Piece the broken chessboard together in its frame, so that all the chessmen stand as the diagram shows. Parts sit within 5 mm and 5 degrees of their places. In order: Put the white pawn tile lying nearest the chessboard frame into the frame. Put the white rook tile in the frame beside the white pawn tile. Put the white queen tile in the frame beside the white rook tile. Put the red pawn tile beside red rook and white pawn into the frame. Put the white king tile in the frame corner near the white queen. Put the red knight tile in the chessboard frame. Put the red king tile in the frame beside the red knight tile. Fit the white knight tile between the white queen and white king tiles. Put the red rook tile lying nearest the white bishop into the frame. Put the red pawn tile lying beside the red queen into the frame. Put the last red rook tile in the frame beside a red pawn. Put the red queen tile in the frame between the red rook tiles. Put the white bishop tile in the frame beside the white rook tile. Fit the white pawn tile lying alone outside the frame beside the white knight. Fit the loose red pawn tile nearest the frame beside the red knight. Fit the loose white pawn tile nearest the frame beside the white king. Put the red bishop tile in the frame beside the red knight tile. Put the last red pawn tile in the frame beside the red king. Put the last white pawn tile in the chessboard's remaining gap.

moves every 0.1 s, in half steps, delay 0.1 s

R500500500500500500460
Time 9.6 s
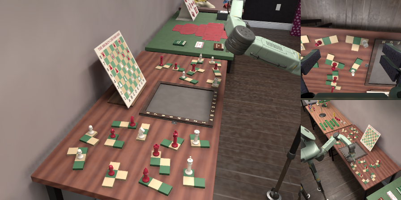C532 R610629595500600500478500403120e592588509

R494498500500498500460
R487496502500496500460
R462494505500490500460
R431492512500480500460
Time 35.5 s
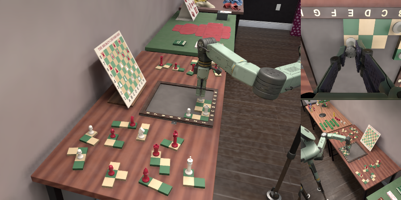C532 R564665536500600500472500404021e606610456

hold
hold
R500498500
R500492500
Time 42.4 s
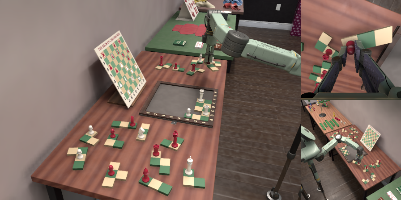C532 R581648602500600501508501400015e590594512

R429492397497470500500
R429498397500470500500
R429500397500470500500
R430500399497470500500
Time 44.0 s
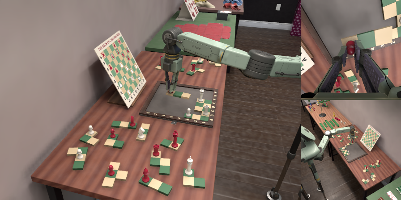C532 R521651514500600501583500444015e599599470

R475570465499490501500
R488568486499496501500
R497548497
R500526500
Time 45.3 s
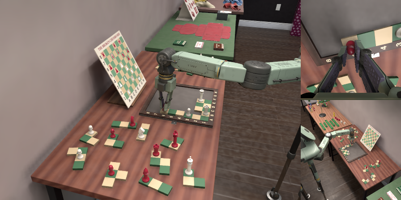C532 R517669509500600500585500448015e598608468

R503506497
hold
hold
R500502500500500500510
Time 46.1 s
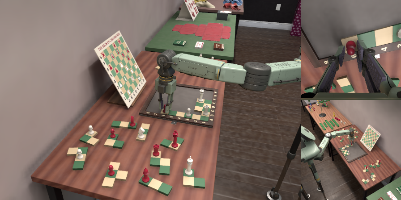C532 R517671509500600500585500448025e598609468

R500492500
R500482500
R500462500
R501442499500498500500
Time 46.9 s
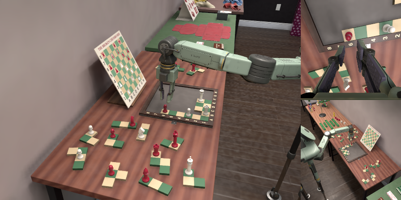C532 R519652502499600500592501461028e601599465

R518486402500432500500
R519496395501428499500
R521500390501426499500
R522500389500424500500
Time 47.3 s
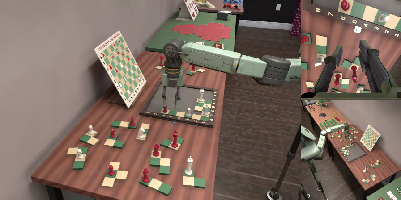C532 R523650480500600500599500513036e610597454

R522500392499424499500
R521500393499426499500
R522502389500424500500
R521502390500426500500
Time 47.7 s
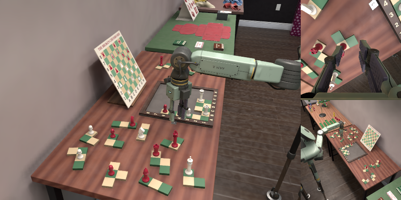C532 R528650456500600500576500565036e618596446

R522502392500426500500
R521502393500426500500
R522506392499426499500
R521510393499426499500
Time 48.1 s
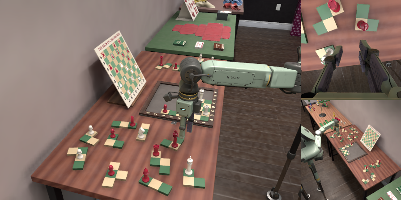C532 R533651432500600500529500596036e622597442

R518510407500434500500
R516508425500448500500
R510506449499466501500
R504502476497484500500
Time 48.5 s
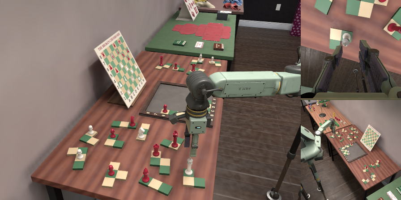C532 R536653416500600501490499599036e623599441

R500500492499494499500
R499500499
hold
R500500500499500501500
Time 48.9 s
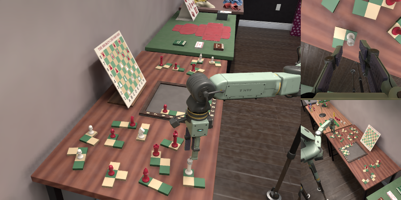C532 R536653415500600501487500599036e622599442

hold
hold
R499516501
R499532501
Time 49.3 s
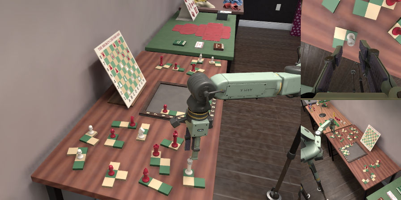C532 R536654415500600500487500599036e623600441

R500546500
R499548499500500500492
R499542499
R500530500
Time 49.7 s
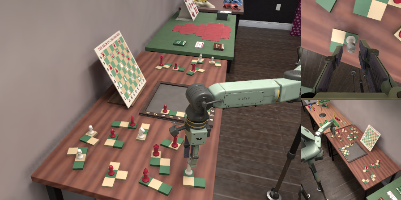C532 R536664415500600500487500599030e623604440

R501516501
hold
R500500500
R500500497500500500472
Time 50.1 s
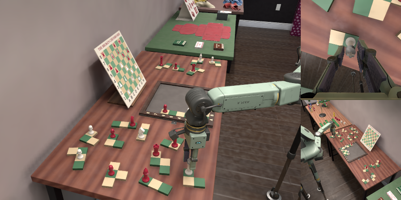C532 R536666415500600500487500599028e623605439

hold
R500500500
hold
hold
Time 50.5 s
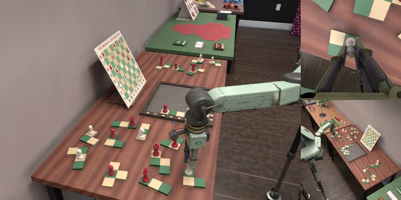C532 R536666415500600500487500599017e623605439

hold
hold
hold
R500498500
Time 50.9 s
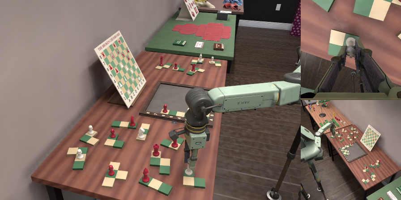C532 R536666415500600500487500599017e623605439

R500488500
R500474500
R500456500
R500448500
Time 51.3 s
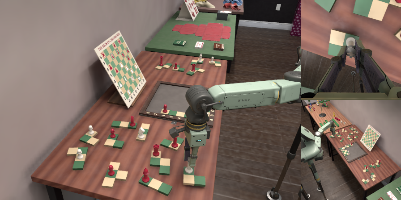C532 R536662415500600500487500599017e623604440

R500454500
R500468500
R499484501
hold
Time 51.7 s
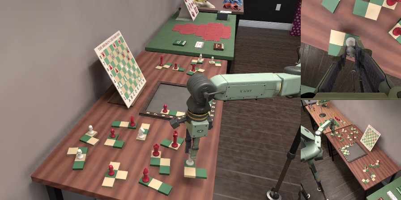C532 R536653415500600500487500599017e622600441

hold
hold
R503498506500504500500
R505492518500512500500
R513480542500530500500
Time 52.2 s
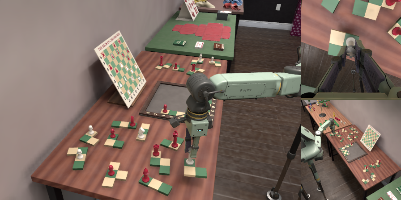C532 R536653416500600500489500599017e623599441

R522468567500546500500
R530456591500562500500
R533452602501572499500
R535450612501578499500
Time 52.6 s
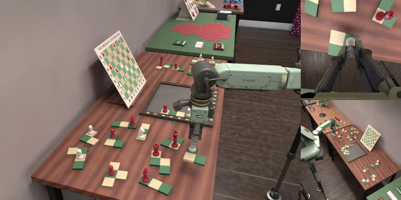C532 R541645431499600499527501596017e632592437

R534454609501576499500
R534464609501576499500
R534476609501578499500
R535488612501578499500
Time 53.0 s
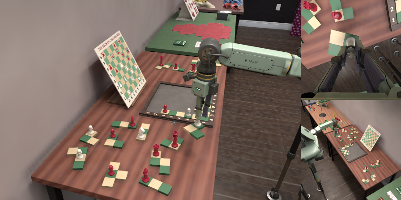C532 R549637455499600499575501566017e637587436

R534494609501576499500
R534498609501576499500
R533500611501576499500
R533500611501578499500
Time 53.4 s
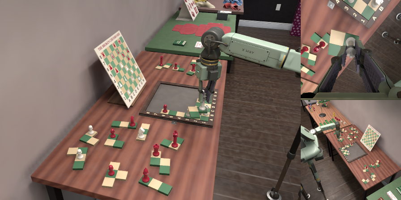C532 R556636479499600499599501515017e635588437

R535500612501578499500
R535500612501578499500
R533500611501576499500
R533500611501576499500
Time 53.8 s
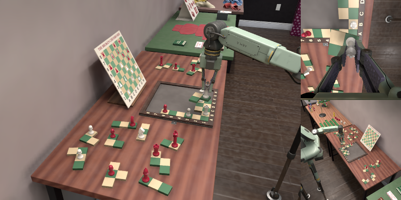C532 R563636500499600500594500465017e629589440

R536500611501578499500
R534500609500576500500
R533504608500574500500
R534518609501576499500
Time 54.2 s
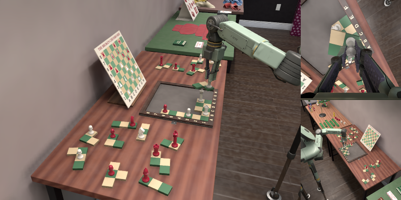C532 R571636527500600499553500415017e614591452

R533536602501572499500
R527560585501562501500e453528550
R520578566501546501500
R513578539503526500500
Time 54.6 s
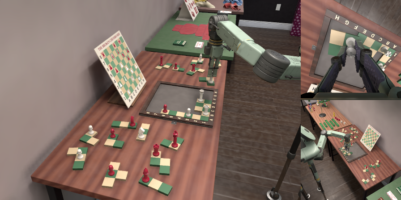C532 R577646547500600499506499400017e603597463

R505570518501512499500
R502546504
R500524500
hold
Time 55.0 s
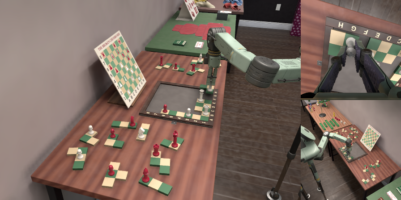C532 R578658551500600500497500400017e601603464

hold
R500500500
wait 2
R500506500
R499512499
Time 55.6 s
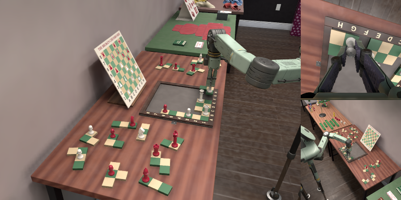C532 R578659551500600500497500400017e601603464

R499518499
R500520500
R501516501
R501510501
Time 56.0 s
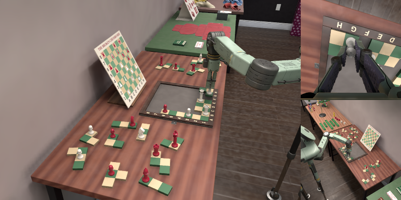C532 R578663551500600500497500400017e601605464

R501504501
hold
hold
R500500500500500500510
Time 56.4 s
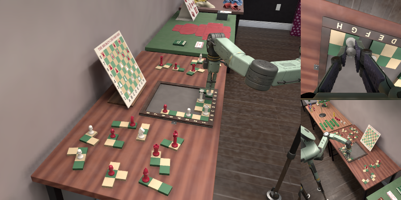C532 R579664551500600500497500400017e601605464

hold
hold
hold
R500494500
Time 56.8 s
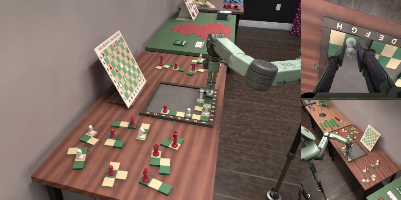C532 R579664551500600500497500400027e601605464

R500484500
R500462500
R499436499
R500434500
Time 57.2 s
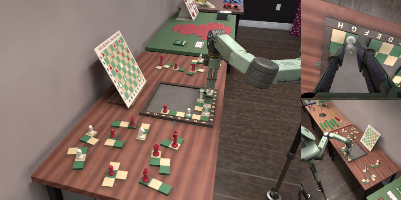C532 R578658551500600500497500400027e601603464

R501452499
R500476500
hold
hold
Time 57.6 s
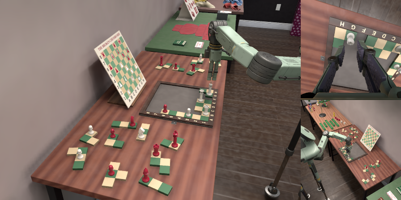C532 R578649551500600500497500400027e602598464

hold
B503499500
B513496500
B527491500
B541486500
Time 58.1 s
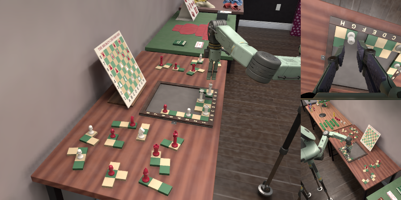C532 R576648553500600500497500400027e597598467

B551483500
B556481501
B555481501
B552482501
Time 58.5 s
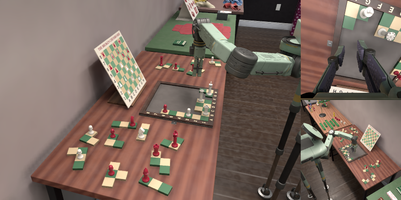C532 R556649565500600500498500400027e577598480

B544485500
B533489500
B519494500
hold
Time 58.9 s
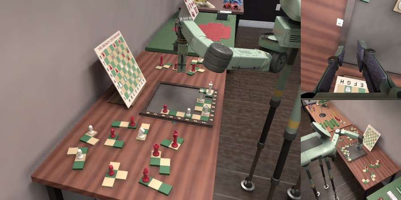C532 R540649575500600500498500400027e563598488

hold
hold
hold
hold
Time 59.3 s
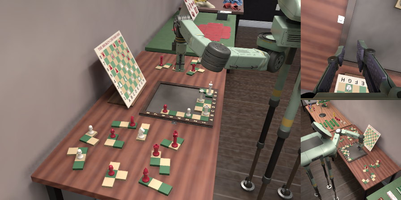C532 R540649574500600500498500400027e563598488

hold
R496498493500498500503
R488498483500492500500
R472496460500480500500
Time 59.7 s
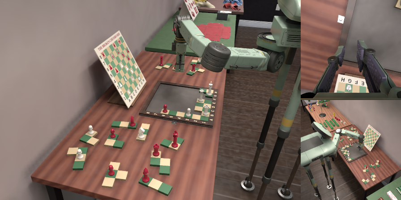C532 R539649574500600500499500400030e564598487

R456492433500468500500
R441490411500458500500
R433490399500452500500
R429494395500450500500
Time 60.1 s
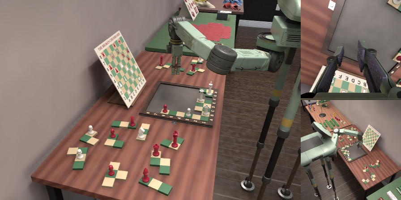C532 R530647561500600500520500402030e569598480

R430498396500450500500
R430500396499452501500
R429500395499450501500
R429500397499450501500
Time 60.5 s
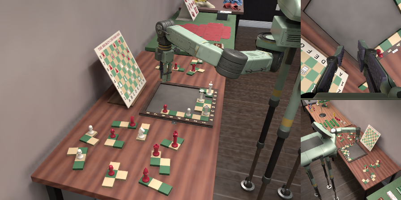C532 R513646535501600501558500419030e577598471

R427500393499450501500
R429502395499450501500
R427502396499450501500
R427508396499450501500
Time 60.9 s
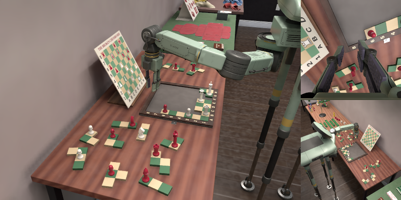C532 R498647512501600501584500446030e577599471

R430514399499452501500
R436516410499458501500
R445514424499464501500
R465510453499476501500
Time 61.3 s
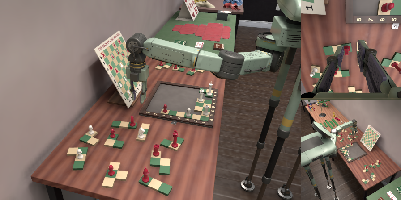C532 R484649491501600501598499478030e571601477

R481506479497488503500
R491504495
R497502500
hold
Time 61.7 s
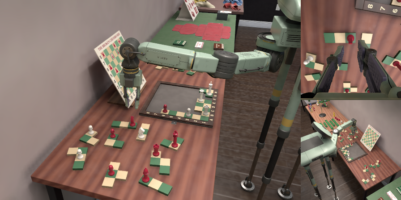C532 R480651486500600500599500486030e570601478

R499500501500500500500
hold
hold
R501512499
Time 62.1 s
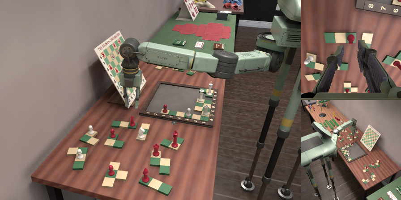C532 R480651486500600500599500486030e569601478

R500524497
R500544497500498500500
R499556499
R499564499
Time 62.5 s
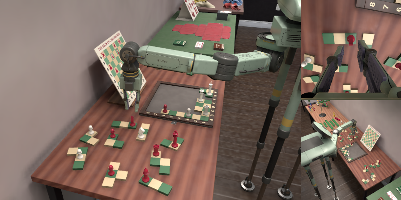C532 R480658486500600500599500487030e570606477

R499560499500500500491
R500550500
R500532500
R500516500
